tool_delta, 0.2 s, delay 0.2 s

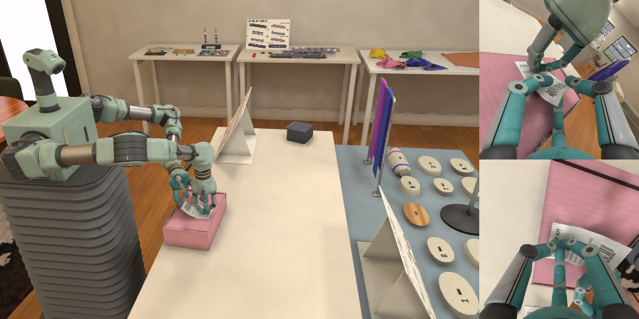R -143 848 1146, 1 100 0, -88 1 47, 0, tips 0 -5 146, 6 5 146, -6 5 146. L -211 819 1185, 40 18 -90, -23 -93 -29, 28, tips 0 20 147, 17 -10 146, -22 -15 147. Base. Camera 942, -1 48 87, 100 2 0

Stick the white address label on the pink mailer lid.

R501501508499500500501t500510495i487492492m513491492 L484501481500500500498t500500500i500500500m503505500
